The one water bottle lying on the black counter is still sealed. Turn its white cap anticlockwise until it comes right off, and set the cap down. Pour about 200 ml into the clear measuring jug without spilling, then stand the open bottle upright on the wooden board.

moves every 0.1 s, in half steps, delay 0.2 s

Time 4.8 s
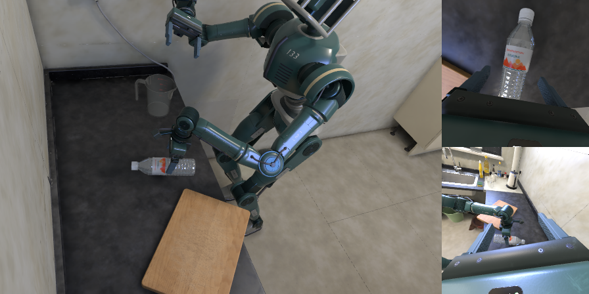C547 R498649479506534406411459480092e512687576 L498738437487599500490499600101e576702423

L499554502500500487460
L500544500499500492460
L500528500498500496460
L500512500500500500460
L500504500500500500460
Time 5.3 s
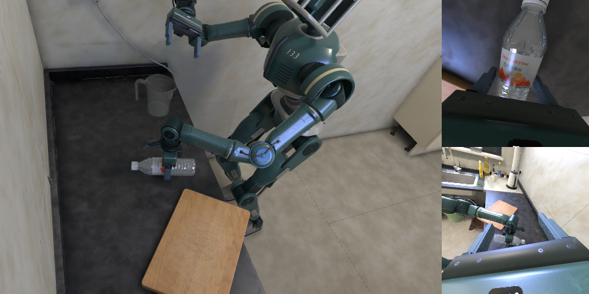C547 R498649479506534406411459480092e512687576 L498751438500600500490500600068e571701428

L501502498500500500490
L500502500500500500490
L501502498500500500490
hold
hold
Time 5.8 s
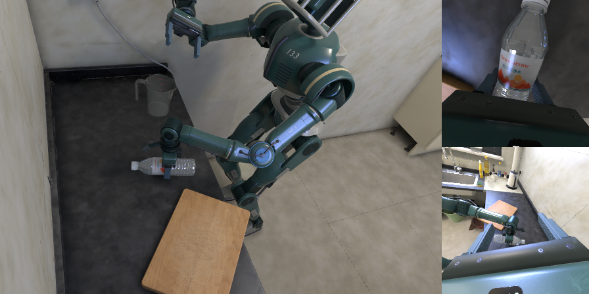C547 R498649479506534406411459480092e512687576 L498751438500600500490500600064e572701428

L500492500500502500500
R500502497503502500500 L500478500500504503500
R500504497504502501500 L497450500504508508500
R500504500504502501500 L496430502505514510500
R500504500504502501500 L492422504507522514500
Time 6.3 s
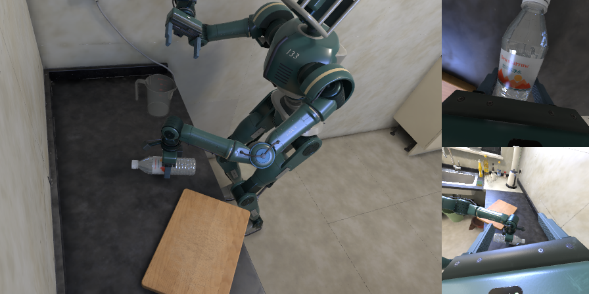C547 R498650479505535407411459480092e512687576 L498747438498600501493499600064e572701426

R498506499507502501500 L489428507510528519500e508492481
R498508496509502502500 L489450507510530522500
R500510494512504502500 L489472507509530521500
R498514496512506502500 L486482507509530521500
R497514495513506503500 L486484507510530522500
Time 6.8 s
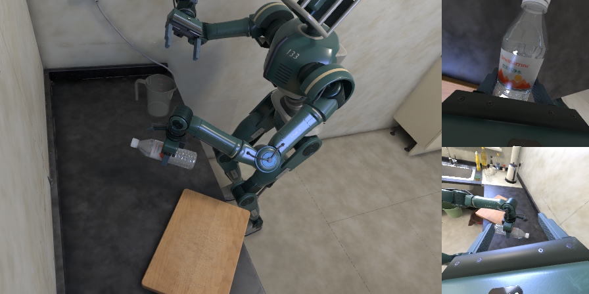C547 R498652478502542409411460479092e511684575 L495732439482598511519492598064e575699421

R498516493514504502500 L486484507510530522500
R498518493514506502497 L489484507509530521500
R496520492516506503500 L488484508509530521500
R496520492516506503500 L488482508509530521500
R496520489516506503500 L489484507510530519500
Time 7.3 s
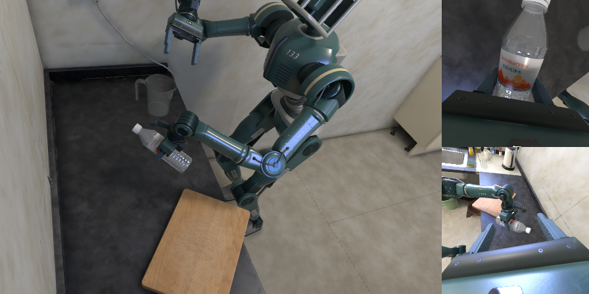C547 R497657476497554416411460478089e509681573 L491728441468591527548491587064e579700418

R495522490516506503495 L491484508512530520500
R495522490516506503500 L491484508510530522500
R495524490516506503496 L491484508509530521500
R496524489516506503500 L491482508509530521500
R496524489516506503495 L491482508509530521500
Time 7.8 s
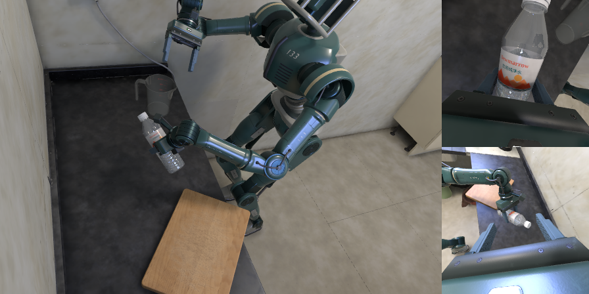C547 R496663473491566425411461477080e508677569 L488724443462580545572495569064e581701417

R495526488514506502500 L492482509509530521500
R495528488513506503495 L492482509509530521500
R495526488513506503500 L494482508509530521500
R495524488514506502496 L492482506509530521500
R496524489513504503500 L494484508509530521500
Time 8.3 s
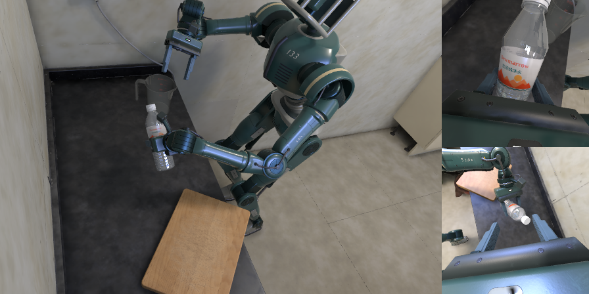C547 R494670470485575435410462477070e508674565 L486720445462568563588506546064e579700418

R495522490510504503497 L494482508509530521500
R496518492509504502500 L495482506507530522500
R496514492509504502500 L495482506507530522500
R497512495507502501500 L496488505507526516500
R498510496506502500497 L496488505507522514500
